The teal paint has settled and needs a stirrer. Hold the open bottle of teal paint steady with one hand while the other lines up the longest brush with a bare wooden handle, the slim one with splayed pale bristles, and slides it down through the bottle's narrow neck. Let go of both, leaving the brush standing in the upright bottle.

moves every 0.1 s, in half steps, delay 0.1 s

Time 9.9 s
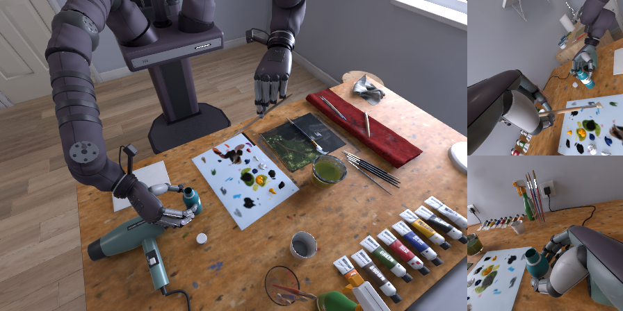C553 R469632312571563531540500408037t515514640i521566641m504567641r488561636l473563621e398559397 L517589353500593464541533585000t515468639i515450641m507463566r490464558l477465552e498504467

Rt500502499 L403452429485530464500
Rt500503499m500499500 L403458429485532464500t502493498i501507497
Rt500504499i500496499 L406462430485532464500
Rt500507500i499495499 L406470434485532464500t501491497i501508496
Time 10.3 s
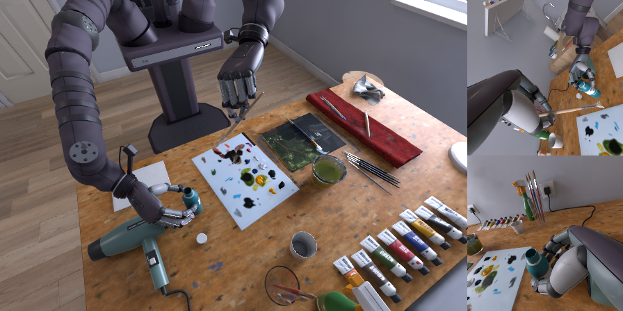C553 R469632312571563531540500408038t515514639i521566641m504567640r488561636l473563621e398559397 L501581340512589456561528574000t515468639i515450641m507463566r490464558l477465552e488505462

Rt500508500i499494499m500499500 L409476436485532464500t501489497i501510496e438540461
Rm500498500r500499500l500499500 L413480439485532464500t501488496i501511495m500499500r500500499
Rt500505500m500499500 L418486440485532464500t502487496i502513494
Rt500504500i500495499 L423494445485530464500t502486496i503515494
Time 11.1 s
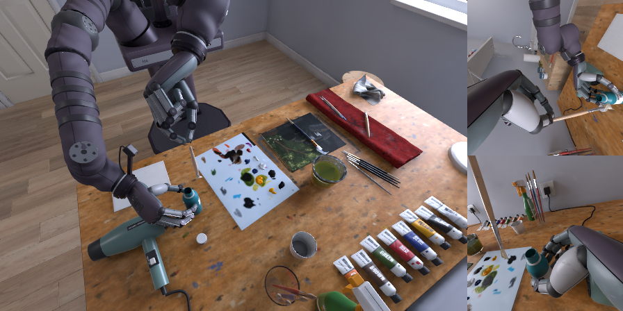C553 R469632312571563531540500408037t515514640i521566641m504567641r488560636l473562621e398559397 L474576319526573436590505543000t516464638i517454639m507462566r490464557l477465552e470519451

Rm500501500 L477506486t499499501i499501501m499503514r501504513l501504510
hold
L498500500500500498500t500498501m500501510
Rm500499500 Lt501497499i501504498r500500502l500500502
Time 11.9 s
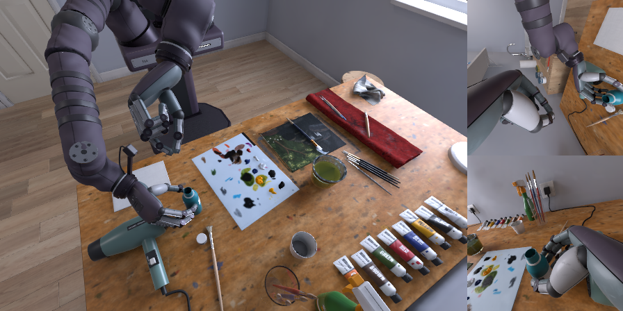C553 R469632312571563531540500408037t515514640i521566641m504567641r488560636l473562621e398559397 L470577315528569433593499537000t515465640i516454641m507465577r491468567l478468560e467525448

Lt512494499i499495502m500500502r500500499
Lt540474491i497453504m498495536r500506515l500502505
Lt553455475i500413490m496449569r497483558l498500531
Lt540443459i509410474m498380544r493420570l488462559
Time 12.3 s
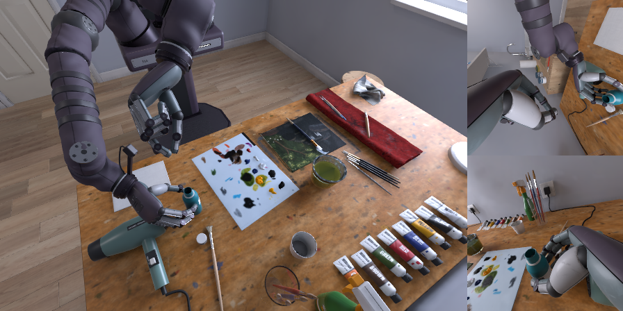C553 R469632312571563531540500408038t515514640i521566641m504567641r488560636l473562621e398559397 L470577315528569433593499537000t534456638i514438645m506466587r492470569l478468560e467525448

Lt504442452i508442468m499377498r491370522l478407538
Lt487461467i508479483r494396482l482407504
Lt493484485i505495495m501480483l495445480
Lt499500501i504504504m500505504r500492493l501486490
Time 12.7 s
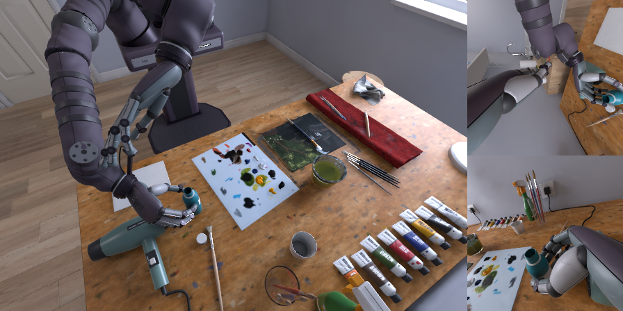C553 R469632312571563531540500408038t516514640i521566641m504567641r488560636l473562621e398559397 L470577315528569433593499537030t566386585i523346616m504335623r482349621l457384612e467525448

Lt498510512i504513511m500560527r501522516l502505504
Lt488517519i503527519m501620503r505590524l506546519
Lt477522517i503523515m501616448r508624477l515591496
Lt475517509i501521512m501563423r508593432l518584453
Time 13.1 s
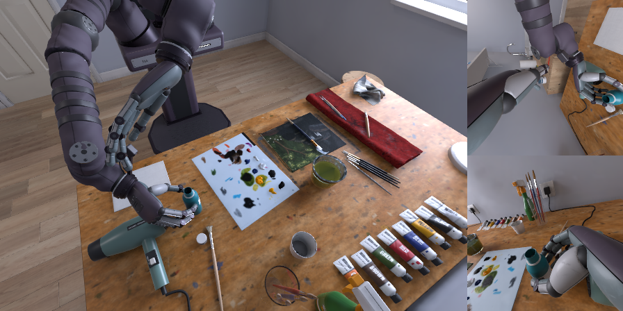C553 R469632312571563531540500408038t516514640i521566641m504567641r488560636l473562621e398559397 L470577315528569433593499537000t559393596i529361628m505406646r484380636l460387614e467525448

Lt484510503r503534435l516543441
Lt494503500
Lt500502501m500499495r500499492l500500490
Lt500502500r500498494l500499494
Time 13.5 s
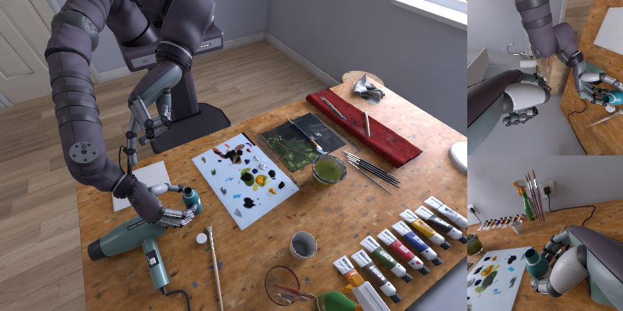C553 R469632312571563531540500408038t516514640i521566641m504567641r488560636l473562621e398559397 L470577315528569433593499537000t534410605i530382640m506469569r491473567l478471562e467525448

L505504507501496504500t500502500
Rt500502500 L512512510501492508500l500499497
L525526516503482516500
L536542520504472522500
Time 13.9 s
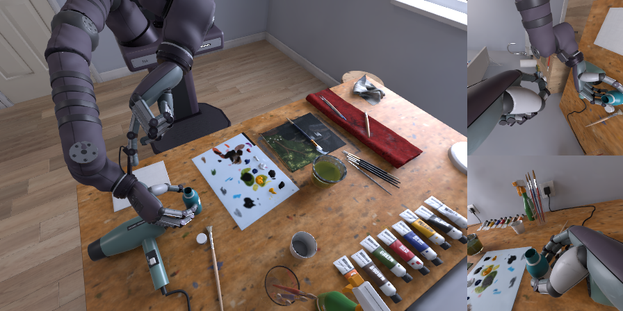C553 R469632312571563531540500408038t516513640i521566641m504567641r488560636l473562621e398559397 L470578315528570434592500539000t535412605i530382640m506468567r491471561l478470556e468524448

L544554520505466528500
L544562520504464532500
L542566517504462532500
L537568515504462532500
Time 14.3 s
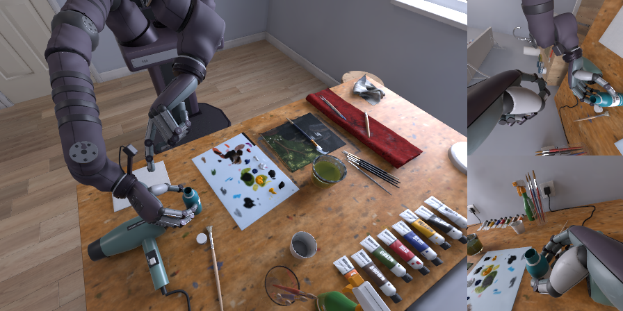C553 R469632312571563531540500408038t516513640i521566641m504566641r488560636l473562621e398559397 L476587318528575440583512554000t535412605i530382640m506468567r491471561l478470556e471522449

L535570512506462531500
L532572510506462531500
L528574507506464531500
L525576505504462532500
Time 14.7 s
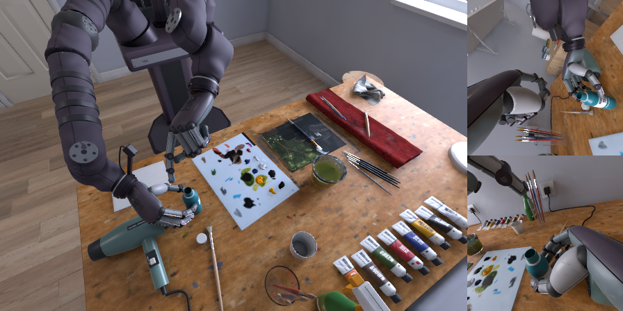C553 R469632312571563531540500408038t516513640i521566641m504566641r488560636l473562621e398559397 L482599320526582449566524571000t535412605i530382640m506468567r491471561l478470556e473525448

L523576502504462532500
L518578501504462532500
L516578497506464531500
L514580497506464531500
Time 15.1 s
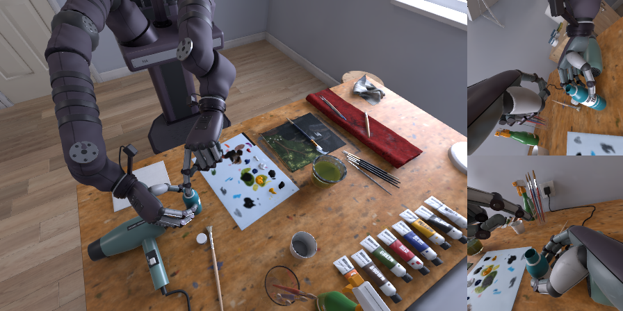C553 R469632312571563531540500408038t516513640i521566641m504566641r488560636l473562621e398559397 L486612320520588457544532584000t535412605i530382640m506468567r491471561l478470556e474532446

L511580494506462531500
L507578495504462530500
L502580491504464530500
L500580492503466528500
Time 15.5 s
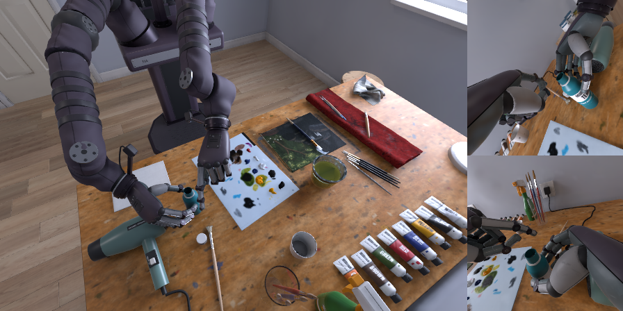C553 R469632312571563531540500408038t516513640i521566641m504566641r488560636l473562621e398559397 L487626319512592464519534592000t535412605i530382640m506468567r491471561l478470556e470544442

L498582490502476520500
L492580489
L490566492
L493548495500498500500
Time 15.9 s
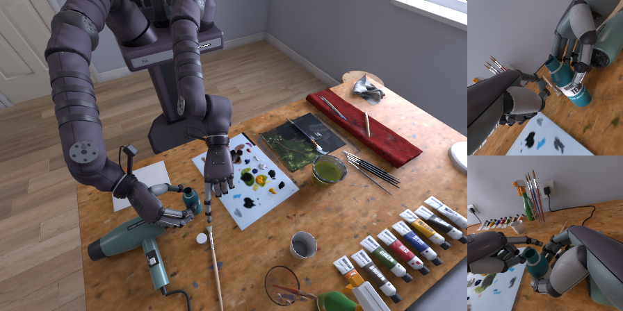C553 R469632312571563531540500408038t516513640i521566641m504566641r488560636l473562621e398558397 L487640317506594467500533594000t535412605i530382640m506468567r491471561l478470556e465561441

L496524499
hold
hold
L501498506
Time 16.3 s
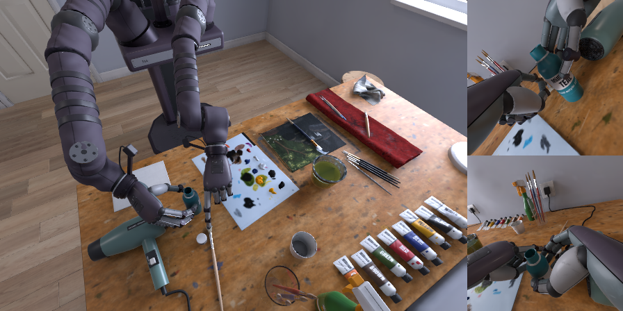C553 R469632312571563531540500408038t516513640i521566641m504566641r488560636l473562621e398558397 L486647316506594467499533594000t535412605i530382640m506468567r491471561l478470556e465571442

hold
hold
hold
L501504506
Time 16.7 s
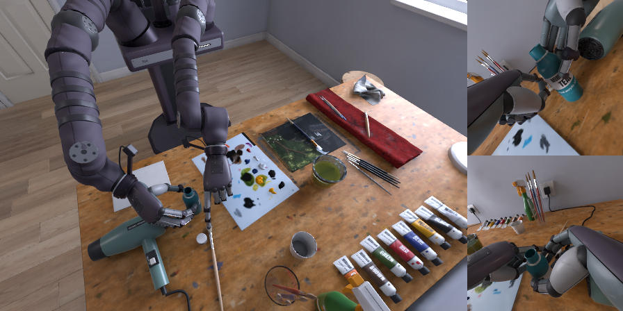C553 R469632312571563531540500408038t516513640i521566641m504566641r488560636l473562621e398559397 L486647316506594467499533594000t535412605i530382640m506468567r491471561l478470556e465571442

L501512506
L501518506
L499518504
L499516504
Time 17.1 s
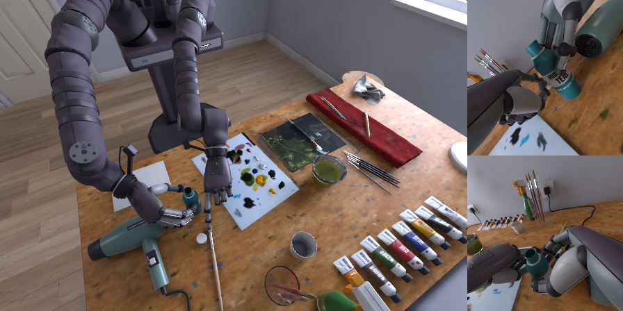C553 R469632312571563531540500408038t516513640i521566641m504566641r488560636l473562621e398559397 L486649316506594467499533594000t535412605i530382640m506468567r491471561l478470556e465572442

L501512506
hold
L501502506
L501500508
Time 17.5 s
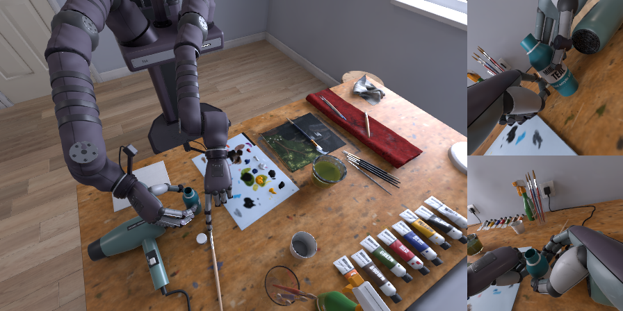C553 R469632312571563531540500408038t516513640i521566641m504566641r488560636l473562621e398559397 L486651316506594467499533594000t535412605i530382640m506468567r491471561l478470556e466576442

L505498513
L508496523
L508496531498502500500
L508498543
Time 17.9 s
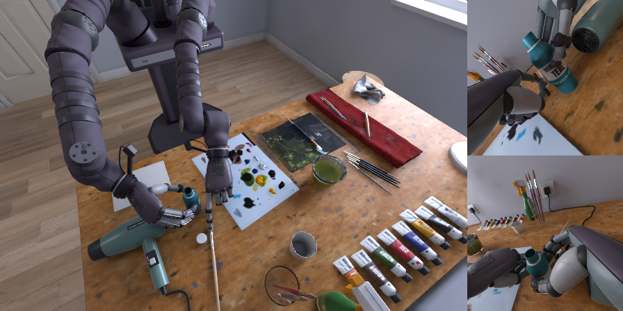C553 R469632312571563531540500408038t516513640i521566641m504566641r488560636l473562621e398559397 L486651318506594467499533594000t535412605i530382640m506468567r491471561l478470556e466573442

L505500550500502502500
L499500551
L497502549e593442507
L494498546502504500500e611458518
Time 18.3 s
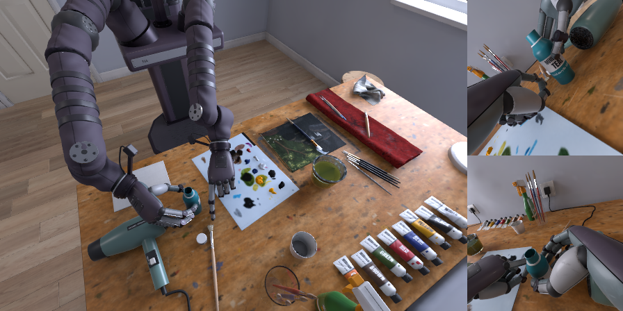C553 R469632312571563531540500408038t516513640i521566641m504566641r488560636l473562621e398559397 L488652325505594466499534594000t535412605i530382640m506468567r491471561l478470556e474558441

L496494543
L496490542500502500500
L493492536
L493494528
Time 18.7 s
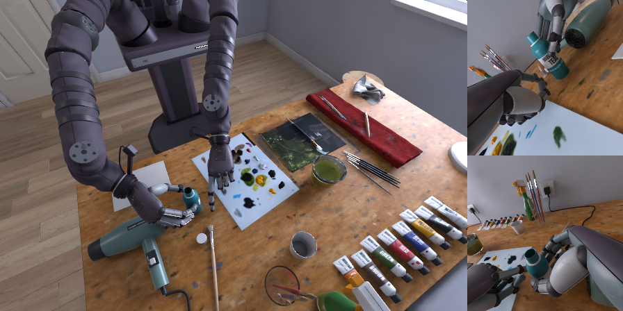C553 R469632312571563531540500408038t516513640i521566641m504566641r488560636l473562621e398559397 L487652331506594467501533594000t535412605i530382640m506468567r491471561l478470556e492551444

L495496517
hold
hold
hold
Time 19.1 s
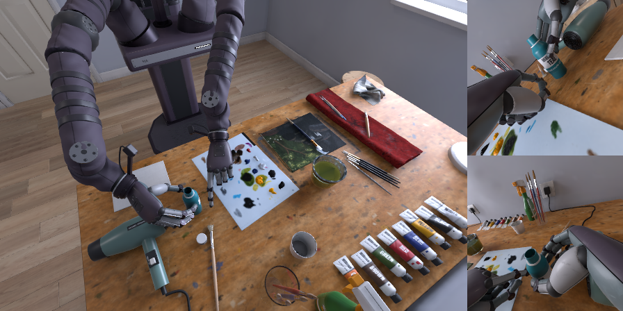C553 R469632312571563531540500408038t516513640i521566641m504566641r488560636l473562621e398559397 L486651334505594467501533594000t535412605i530382640m506468567r491471561l478470556e498550446

hold
hold
L501498504
L503498504
hold
hold
L501498504
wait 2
L502490498
L502482489498500500500
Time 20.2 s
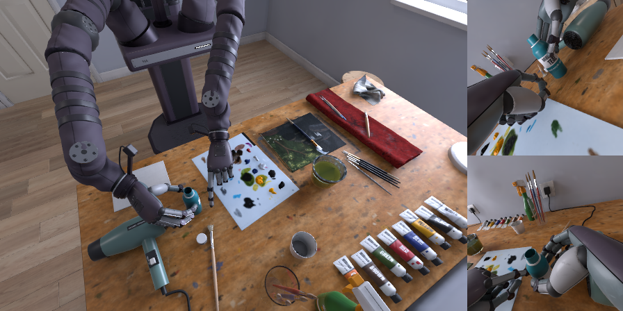C553 R469632312571563531540500408038t516513640i521566641m504566641r488560636l473562621e398559397 L486651334505594467501533594000t535412605i530382640m506468567r491471561l478470556e498550446

L501478473
L501482463498498500500
L503492463498498500500e398518474
L502492465e384528477
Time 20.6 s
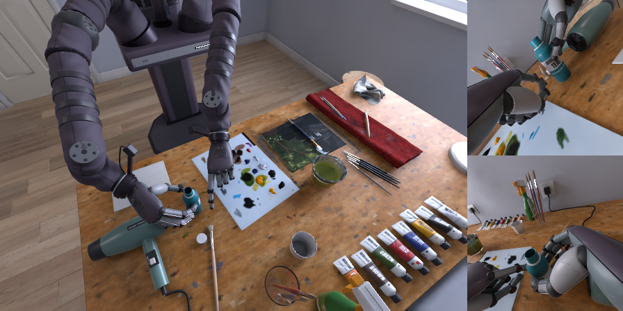C553 R469632312571563531540500408038t516513640i521566641m504566641r488560636l473562621e398559397 L487649330505594466500534594000t535412605i530382640m506468567r491471561l478470556e492550444

L500488467496498501500e385536483
L500486467496500499500e400550488
L498486468496500499500e423558492
L502498467496500499500e443582500
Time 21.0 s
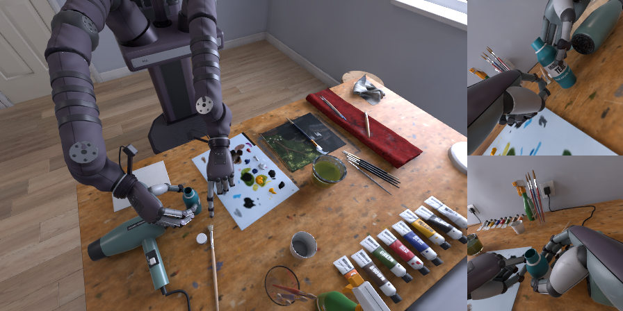C553 R469632312571563531540500408038t516513640i521566641m504566641r488560636l473562621e398559397 L487648324505594465499535594000t535412605i530382640m506468567r491471561l478470556e474555441

L500508465e462604505
L497516474
L493516485
L497514496
